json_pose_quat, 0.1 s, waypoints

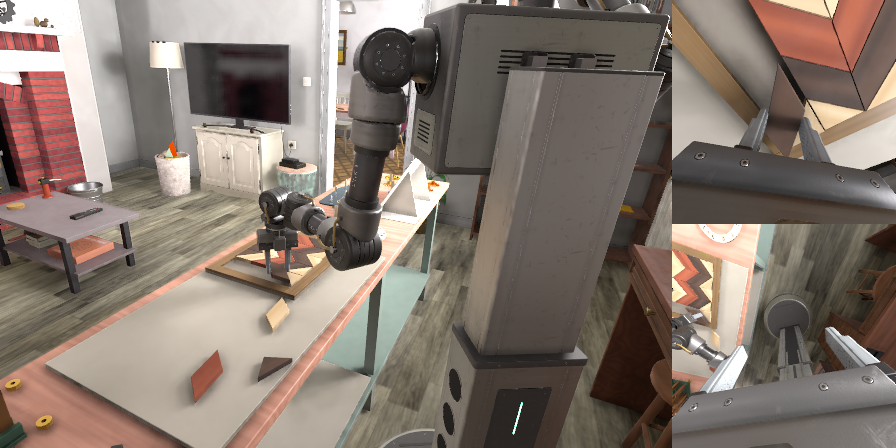R 316 -26 550, 0 0 -100, 0 -100 0, 110. L 331 475 59, 0 0 -100, 22 -98 0, 43. Base. Camera -699 415 621, 92 -9 -38, -9 -100 4
{"right": {"position": [0.316, -0.026, 0.550], "rotation": [0.000, -1.000, 0.000, 0.000], "gripper": 0.110}, "left": {"position": [0.331, 0.475, 0.059], "rotation": [0.000, 0.994, 0.111, -0.002], "gripper": 0.043}, "base": [0.000, 0.000, 0.000]}

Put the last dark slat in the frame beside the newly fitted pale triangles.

{"right": {"position": [0.315, -0.026, 0.550]}, "left": {"position": [0.337, 0.475, 0.059], "rotation": [-0.002, 0.993, 0.116, 0.000], "gripper": 0.039}}
